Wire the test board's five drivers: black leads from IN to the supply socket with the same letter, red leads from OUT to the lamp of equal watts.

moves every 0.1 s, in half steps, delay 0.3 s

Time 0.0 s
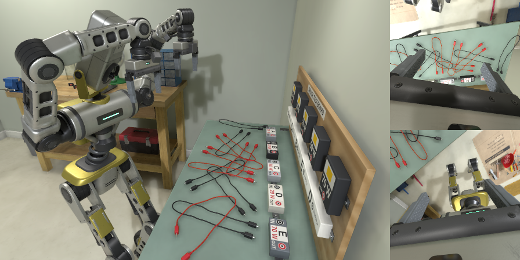C526 R460565450501600500443500418110e407525402 L493559510500600500557500582110e453531564

hold
R500496500 L500496500
R500484500e500484500 L500484500e500484500
R500468500e500466500 L500468500e500466500
R500454500e500456500 L500454500e500456500
R500446500e500456502 L500448500e500454496
R500450500e500458502 L500450500e500456496
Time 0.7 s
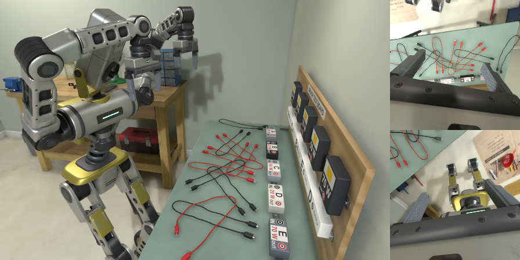C526 R460562450500600500443500418110e407523402 L493557510500600500557500582110e453529563

R500460500e500460500 L500458500e500460500
R500462500e500460500 L500462500e500460502
R500460500e500458500 L500462500e500460500
R500460500e500460500 L500460500e500460500
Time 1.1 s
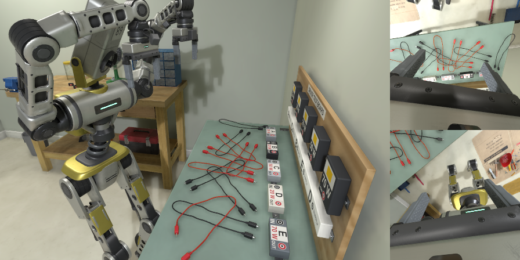C526 R460550449501600500443500418110e407512403 L493545510500600500557500582110e453517563

R500466500e500460498 L500464500e500462502
R500478500e500464496 L500476500e501466506
R500492500
hold
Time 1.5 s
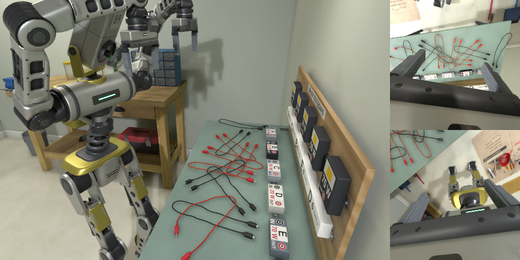C526 R460542450501600500443500418110e407503403 L493536510500600500557500582110e453508563

hold
hold
hold
B500500502
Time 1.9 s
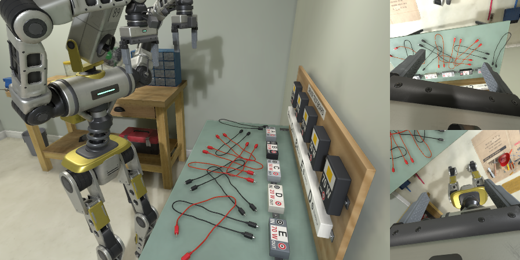C526 R460541449500600500443500418110e407500402 L493535510500600500557500582110e453506564

B502500511
B506500527
B510500543
R502500502 B512501555
L500500502 B514501563
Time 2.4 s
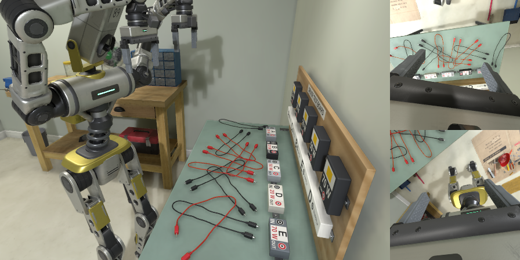C526 R460541450501600500444500417110e408500402 L493535511500600500556500583110e452506564

B515501567
B514501566
B513501561
B511500552
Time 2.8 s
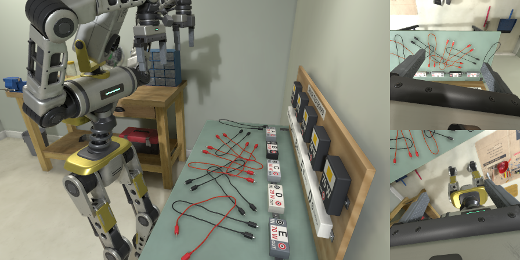C526 R470541460500600500460500408110e430500403 L491535525500600500540500592110e439507571

B508500538
L500500498 B504500522
B504500507
R500500498 L500500498 B514500497
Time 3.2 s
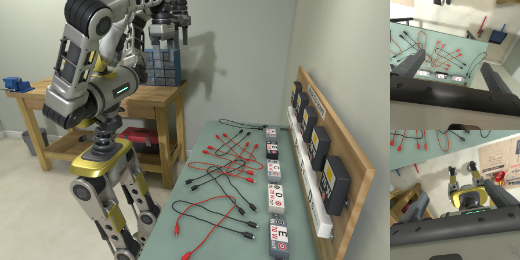C526 R477541469500600500476500403110e443500406 L486535537500600500524500597110e430507573

B529500493
B542500492
B546500491
B541500492
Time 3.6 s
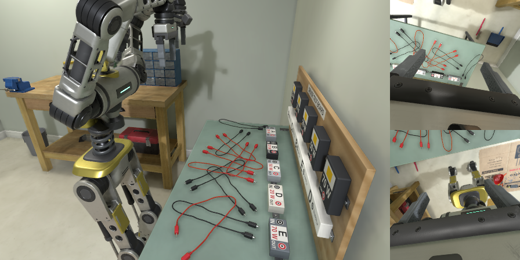C526 R480541470501600500479500402110e452500406 L488535539501600500521500598110e434506573

B528500495
hold
hold
hold
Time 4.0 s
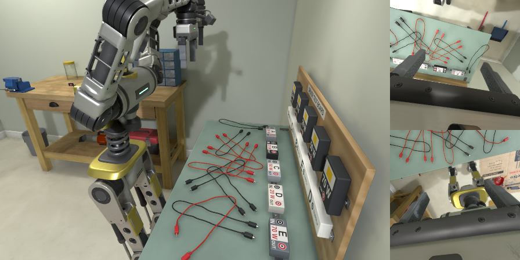C526 R500541464500600500476500403110e468500401 L510535532500600500524500597110e453506568

hold
hold
R502500500
hold
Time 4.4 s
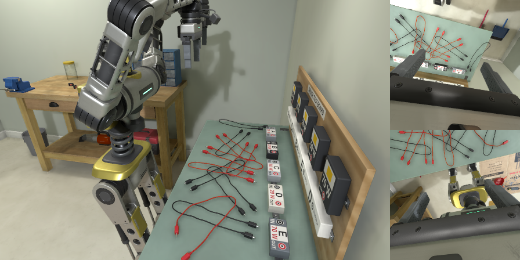C526 R500541464501600500476500403110e468500401 L509535532500600500524500597110e453506568

hold
hold
hold
hold
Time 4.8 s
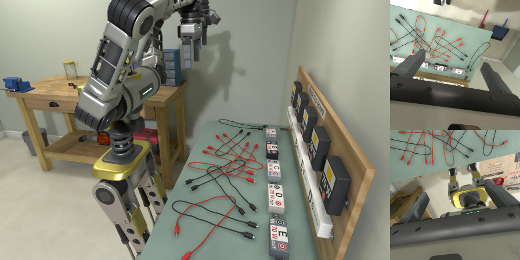C526 R500541464500600500476500403110e468500401 L510535532500600500524500597110e453506568

L502500502500498500500
L509502505498494498500
L517506510497488494500e510512515
L528508517495482492500e514520523
L536512522493478491500e519524526
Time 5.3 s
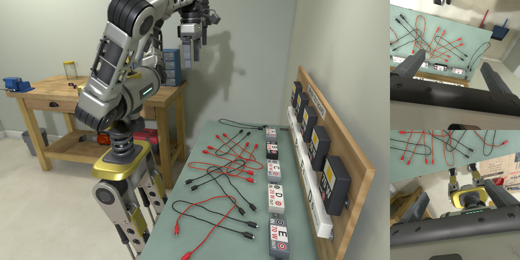C526 R500541464500600500476500403110e468500401 L510535532500600500523500597110e453506568

L545516526491472489500e521530532
L551518529489464487500e524538536
L560524534484458486500e528546537
L566528537482454486500e530552539
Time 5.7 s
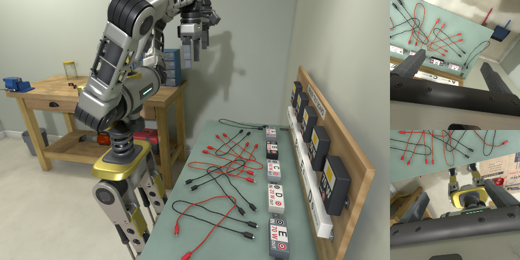C526 R500541464500600500476500403110e468500401 L516537536506600496511503599110e456510572

L573534541480450486500e532560539
L577540542476446486500e534568539
L581548544473440489500e536576537
L583554546469436489500e538586534
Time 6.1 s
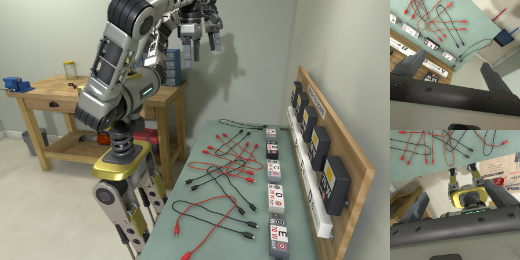C526 R500541464500600500476500403110e468500401 L528542543518598489481515597110e462520581

L583562546467434491500e535592529
L583570546465432494500e536592520
L583578544461430496500e532600515
L579584540459430496500
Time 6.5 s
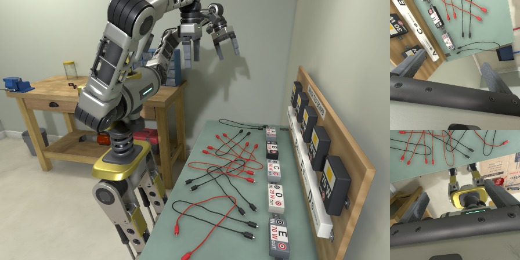C526 R500541464500600500476501403110e468500401 L548554554535591479439539569110e472541590

L574592537460430498500
L568598531458430500500
L561602526458432502500
L554606521458434504500e512594479
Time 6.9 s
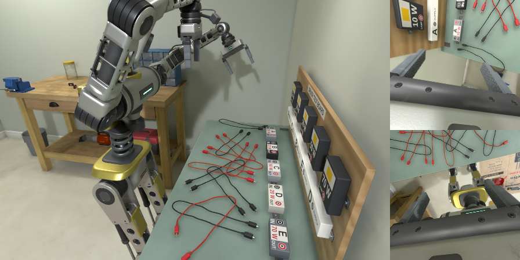C526 R500541464500600500476500403110e468500401 L566572563549584475417553516110e479564592

L546606515460436504500e509594471
L537606508460440506500e506592465
L530604503462444506500e504584461
L524600496466448505500e500578460
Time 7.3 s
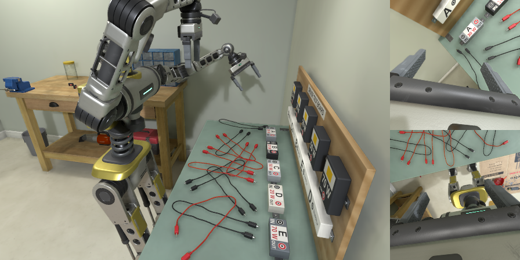C526 R500541464500600500476500403110e468500401 L579595568559578477423546457110e482586587

L517594490470454505500e498570460
L513586489472458505500e496560460
L509576487474462505500e496552460
L505566485478468504500e494544464
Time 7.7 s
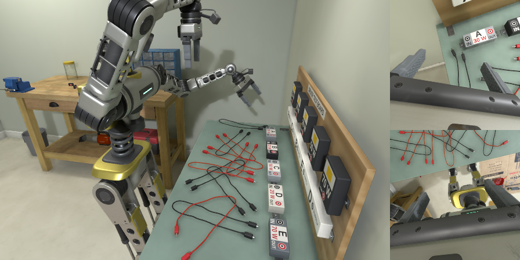C526 R500541464500600500476500403110e468500401 L585615569564575481444528422110e482600580

L501558486482474504500e495536468
L501546486486480503500e495528474
L501534490490484503500e498520480
L499524492492490503500
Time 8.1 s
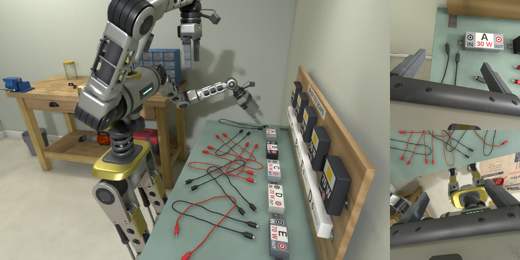C526 R500541464500600500476500403110e468500401 L587632566566574485468510406110e481612572

L500512496496494500500
hold
hold
L512512497500504500460
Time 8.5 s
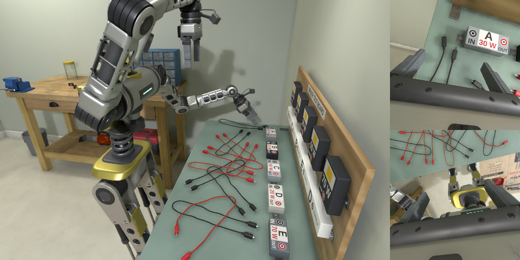C526 R500541464500600500476500403110e468500401 L587641563565574487480500402110e481616567

L522526496500508500460
L526532495500510500460
L526532495500510500500
L521534494500506500460
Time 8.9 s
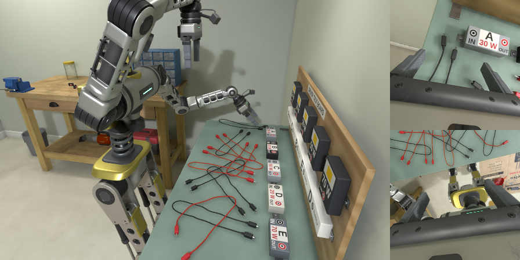C526 R500541464500600500476500403110e468500401 L588642563566574487480500402110e481617566

L516536494500502500460
L508528497500500500460
L502516500500500500488
L500508500
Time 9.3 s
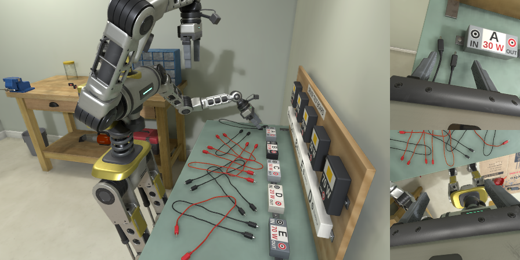C526 R500541464500600500476500403110e468500401 L593649562565574483474500403068e486616564

hold
hold
L500500500500500500474
hold
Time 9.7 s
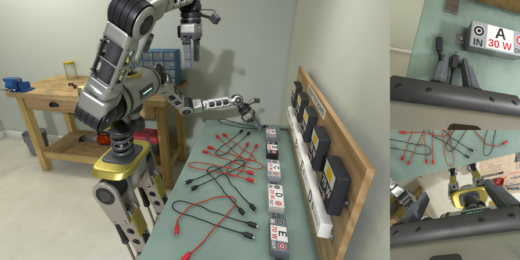C526 R500541464500600500476500403110e468500401 L594654562564574482474500404026e487617562

hold
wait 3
L500480500502510504500
L500464500507520509500
L500462500511528513500
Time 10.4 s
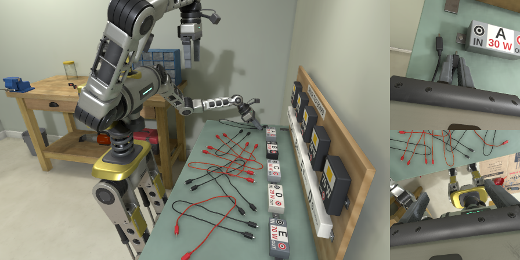C526 R500541464500600500476500403110e468500401 L594654562565574482474500404012e487617562

L500470498511532513500
L500474500511532513500
L498474500513532513500
L498474500515534512500e538468494
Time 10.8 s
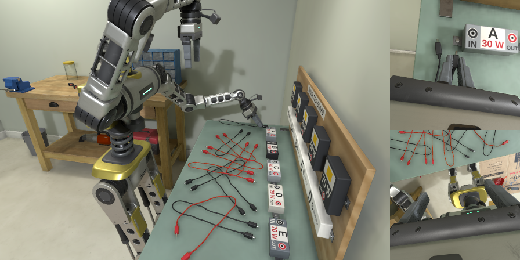C526 R500541464500600500476500403110e468500401 L594648561557579478461503408012e491612565

L500474500515534512500
L500476496515532511500
L498474498517532510500
L498474498517534508500
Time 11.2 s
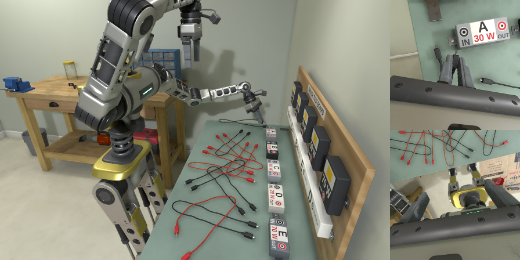C526 R500541464500600500476500403110e468500401 L594642561541587474436507423012e502602565

L500474500519534508500
L500474500519532508500
L500474496519532506500
L500474496519532504500
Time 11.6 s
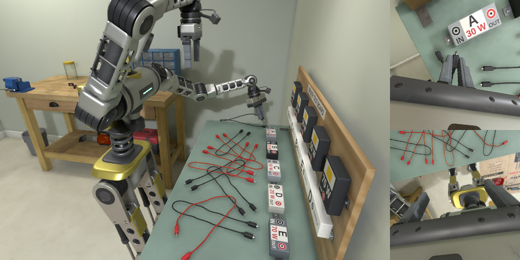C526 R500541464500600500476500403110e468500401 L594637561530592476420510440012e507597564

L500476496519532506500
L500476496519532504500
L500474496520532502500
L500474498520532502500
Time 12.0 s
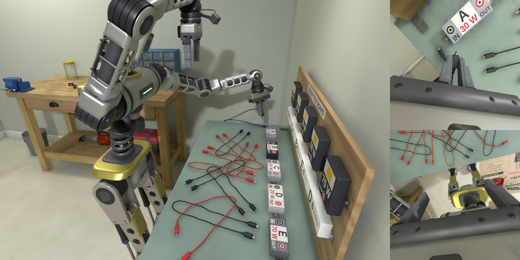C526 R500541464500600500476500403110e468500401 L594631561520596483408513464012e512591562

L502474496520532502500
L501476492520532502500
L501478492520532500500
L507480489520532498500e507500491
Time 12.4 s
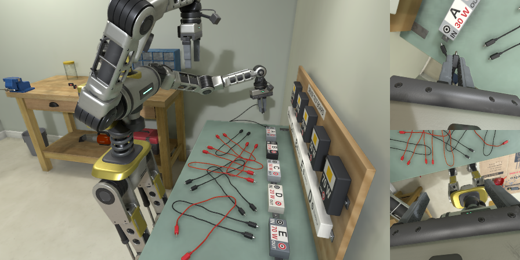C526 R500541464500600500476500403110e468500401 L594625560515599495401514493012e515586560

L511488487520532498500
L514500482520532498500
L514508484520532496500
L513514489519532494500
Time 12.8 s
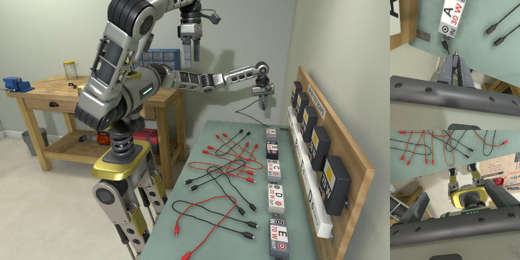C526 R500541464500600500476500403110e468501401 L595620558516599507403514519012e517585558

L513518491519532492500
L513520493519532492500
L511520493519532492500
L511520493519532490500
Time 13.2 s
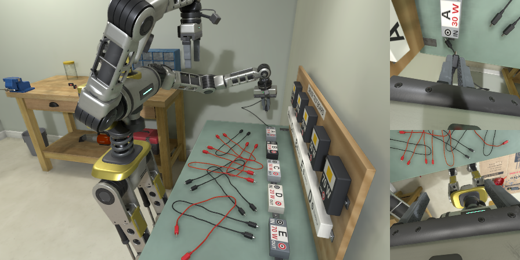C526 R500541464500600500476500403110e468501401 L597622555521596516410512542012e517586558

L511520493519532490500
L509522493517532488500
L510520495517532486500
L510520497517530486500
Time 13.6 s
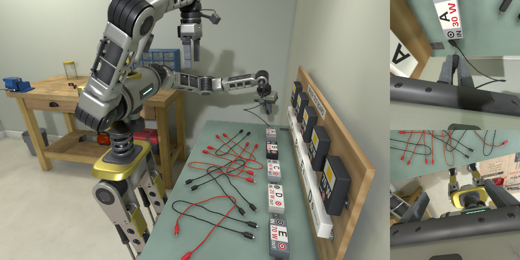C526 R500541464500600500476500403110e468501401 L600626553532592524424510564012e514589560

L510520495515530486500
L510522495515532486500
L510520497514532484500
L510520497512532483500
